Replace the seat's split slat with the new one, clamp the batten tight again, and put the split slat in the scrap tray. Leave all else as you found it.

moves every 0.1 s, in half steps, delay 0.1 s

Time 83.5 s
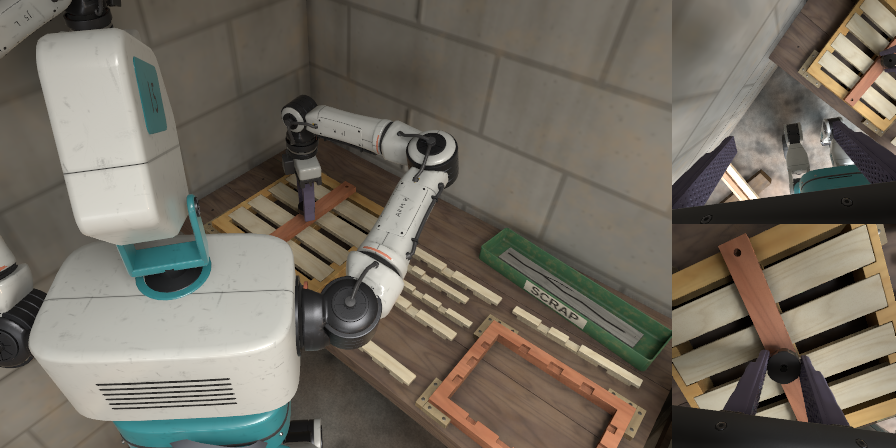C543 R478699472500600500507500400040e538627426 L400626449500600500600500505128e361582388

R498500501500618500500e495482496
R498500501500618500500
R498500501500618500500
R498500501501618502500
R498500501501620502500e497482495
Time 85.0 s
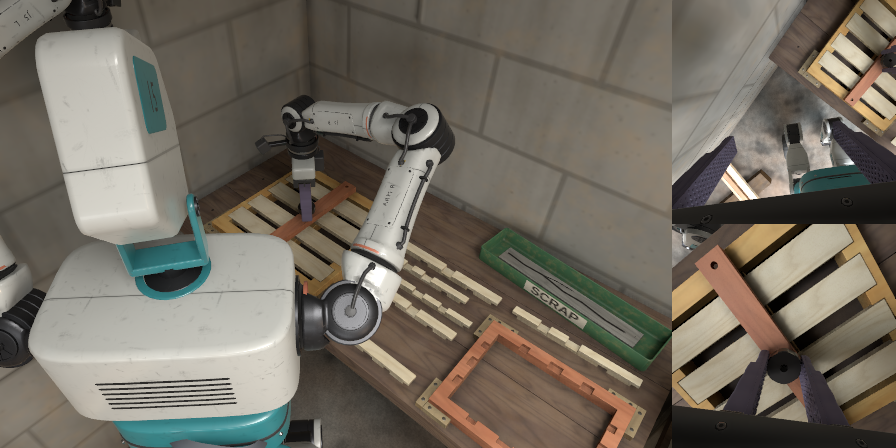C543 R478700472500600500515500599040e532612423 L400626449500600500600500505128e361582388

R500500500500568500509
R500500500500524500500
hold
hold
hold
hold
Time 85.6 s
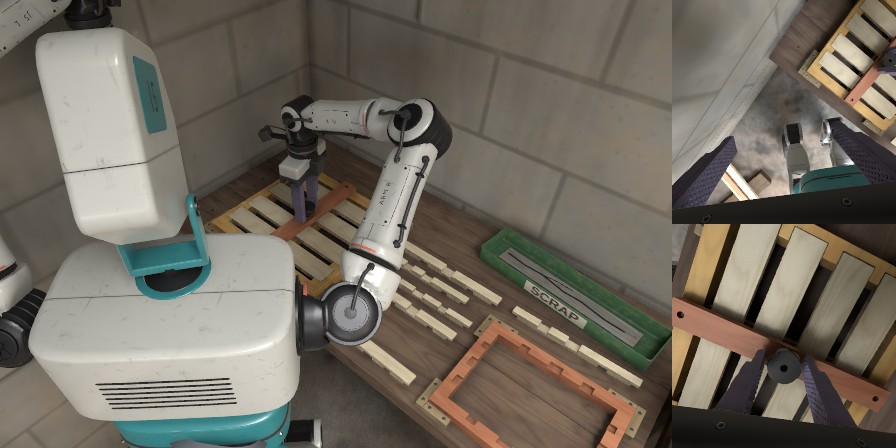C543 R478700472500600500544500590049e531611422 L400626449500600500600500505128e361582388

hold
R500500500500450500500
R500500500500400500500
R500502500500384500500
R500500500500382500500e512518505
R500500500500382500500
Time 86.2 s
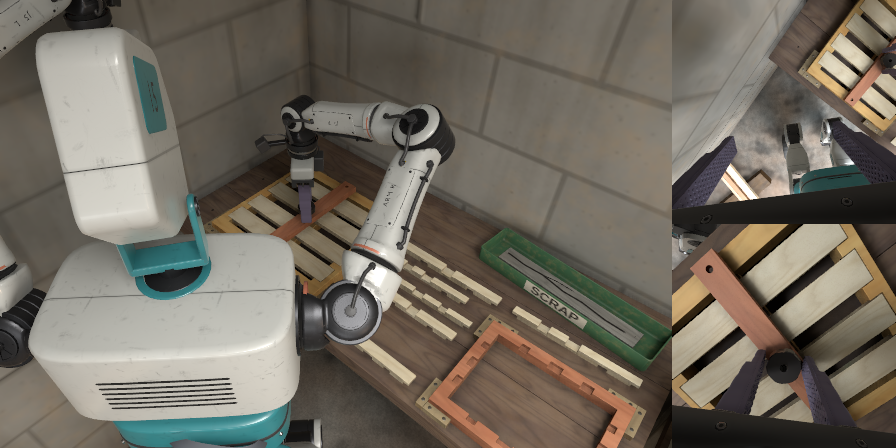C543 R478700472500600500476500597049e534615424 L400626449500600500600500505128e361582388

R500500500500382500500
R500500500500382500500
R500500500500382500500
R500500500500382500500e506516503
R500500500500382500500
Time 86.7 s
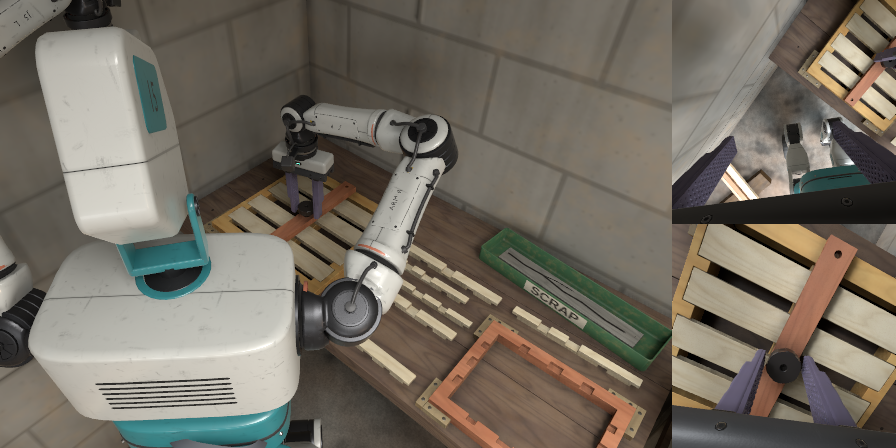C543 R478700471500600500402500520049e536621425 L400626449500600500600500505128e361582388

R500500500500382500500
R500500500500382500500
R500502500500382500500e504512503
R500500500500382500500
R500500500500382500500
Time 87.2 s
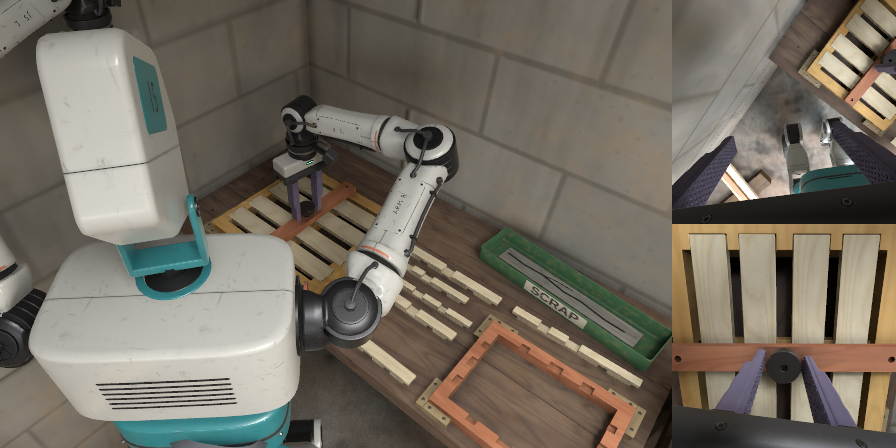C543 R478700472500600500439500421049e538625426 L400626449500600500600500505128e361582388

R500502500500382500500
R500500500499382498500e500510504
R500500500499382498500
R498500501500382500500
R500502500500382500500
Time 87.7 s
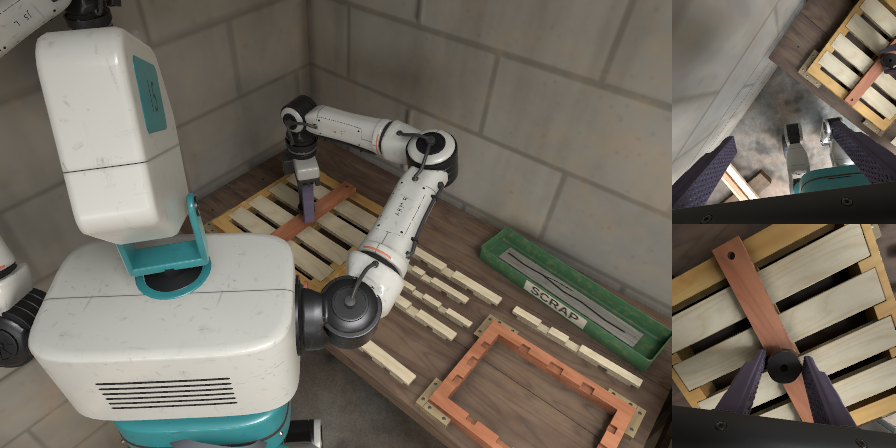C543 R478700472500600500544500410049e539630427 L400626449500600500600500505128e361582388

R500500500500382500500e501508502
R500500500499382498500
R500498500499382498500
R500500500500390500460
R500500500500432500460
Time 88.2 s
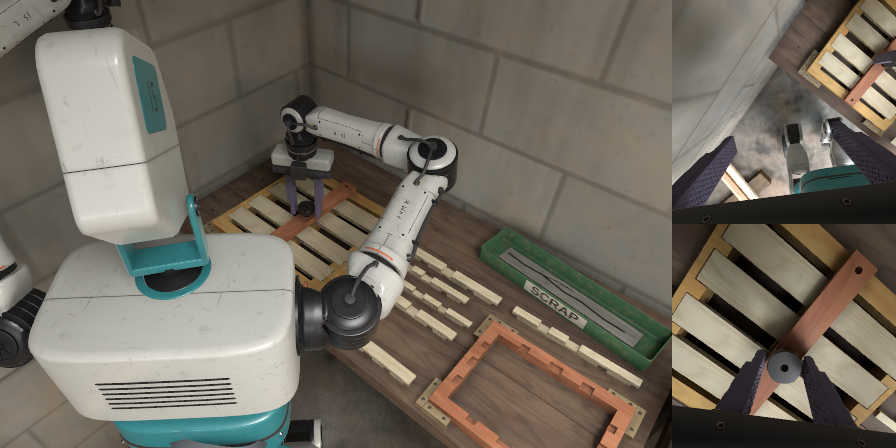C543 R478699472500600500600500500049e539633428 L400626449500600500600500505128e361582388

R502500499500476500460
R500500500
R500500500500500500490
R500500500500500500490
R500500500500508500490
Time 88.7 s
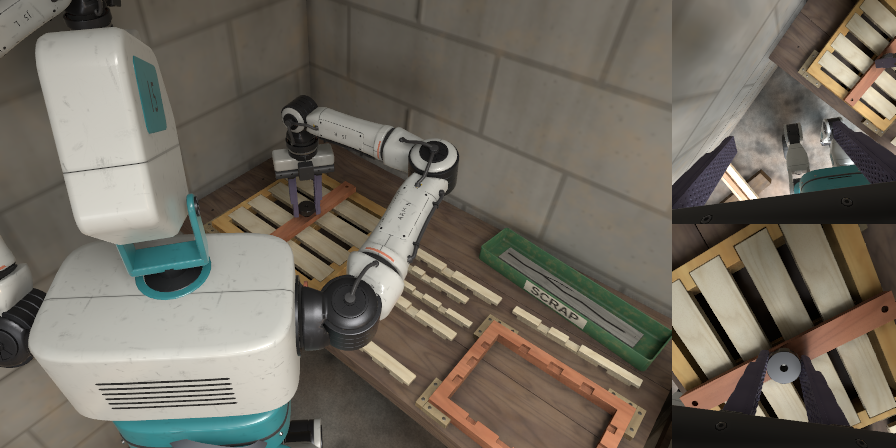C543 R478700472500600500598500520040e539633428 L400626449500600500600500505128e361582388

R500500500500550500500e497490499
R500500500500594500500
R500500500500614500500
R500500500500618500500e496486497
R500500500500620500500
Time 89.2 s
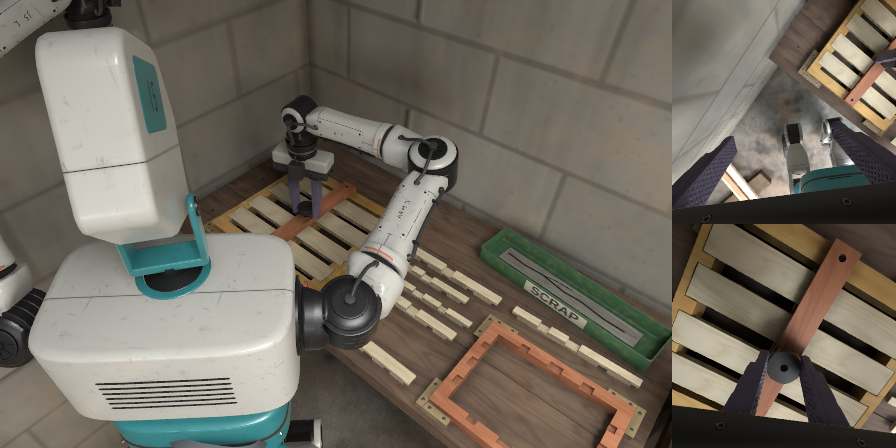C543 R478700472500600500582500443040e539630427 L400626449500600500600500505128e361582388

R500500500500620500500
R500500500500618500500
R500500500500618500500e496484497
R500500500500618500500
R500500500500618500500
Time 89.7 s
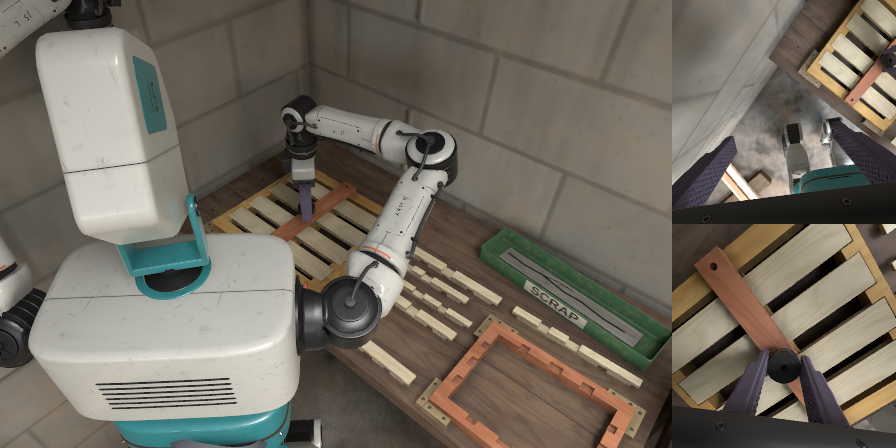C543 R478700472500600500484500401040e538627427 L400626449500600500600500505128e361582388

R500500500500618500500e497484495
R500500500500620500500
R500500500500620500500
R500500500500618500500e495482496
R500500500502618499500
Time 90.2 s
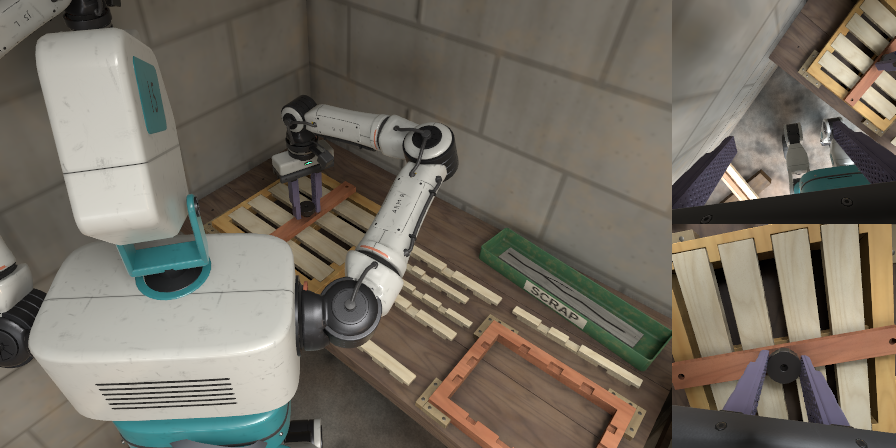C543 R478700472500600499404500471040e537623426 L400626449500600500600500505128e361582388

R500500500502618499500
R500500500500618500500
R500500500500618500500e490476494
R500500500500620500500
R500500500500620500500
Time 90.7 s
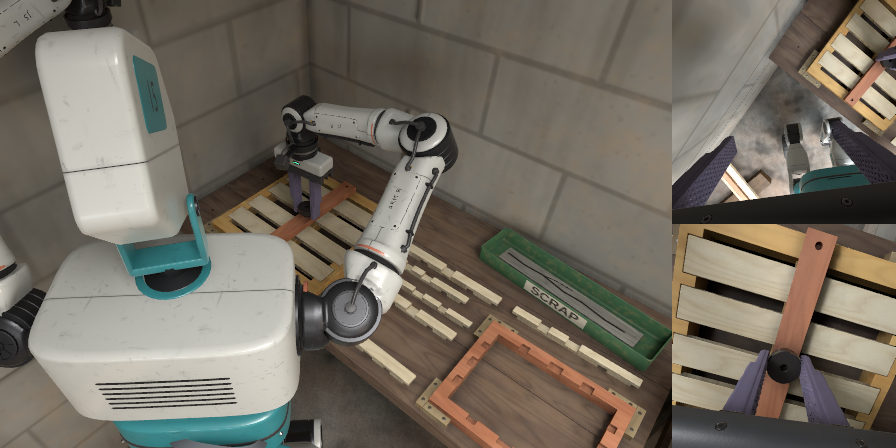C543 R478700472500600500433500574040e535617424 L400626449500600500600500505128e361582388

R500500500500618500500
R500500500500618500500
R500500500500618500500e484472491
R500500500500610500510
R500500500500568500509
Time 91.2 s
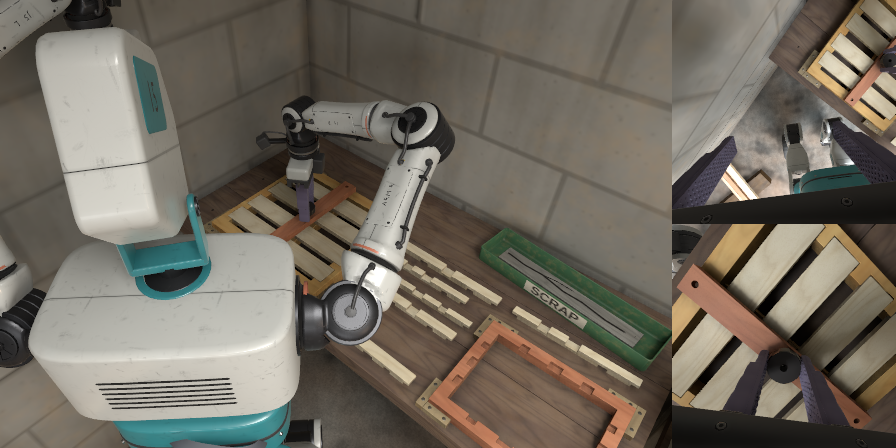C543 R478700472500600500535500594040e531611422 L400626449500600500600500505128e361582388

R500500500500524500500
hold
hold
hold
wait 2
R500500500500450500500
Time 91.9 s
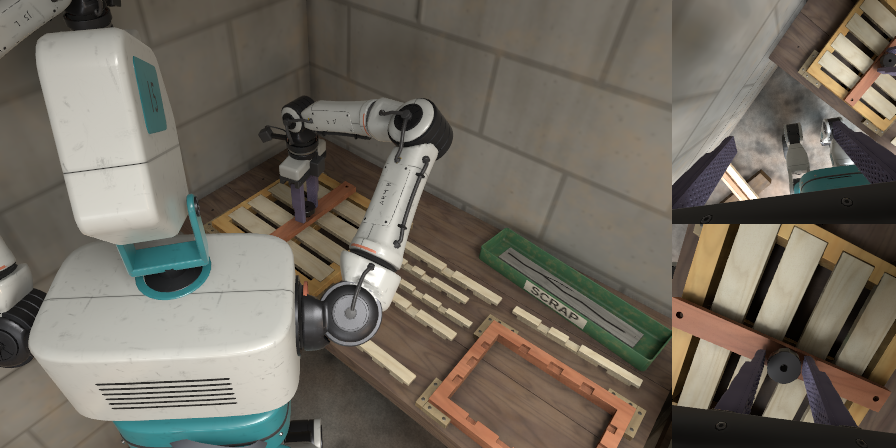C543 R478700472500600500544500590049e531611422 L400626449500600500600500505128e361582388

R500500500500402500500
R500500500500384500500
R500500500500382500500
R500500500500382500500
R500500500502382499500e507516505
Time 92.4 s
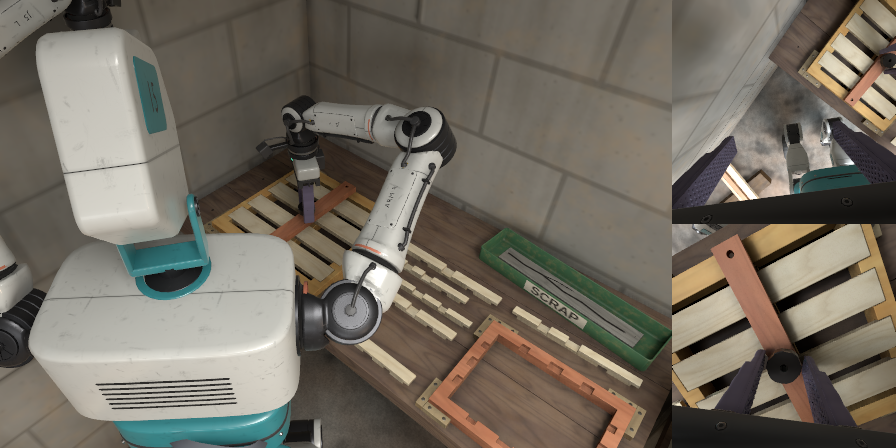C543 R478700471500600500456500590049e535617424 L400626449500600500600500505128e361582388

R500500500502382499500
R500500500500382500500
R500502500500382500500
R500500500500382500500
R500500500500380500500e504512503
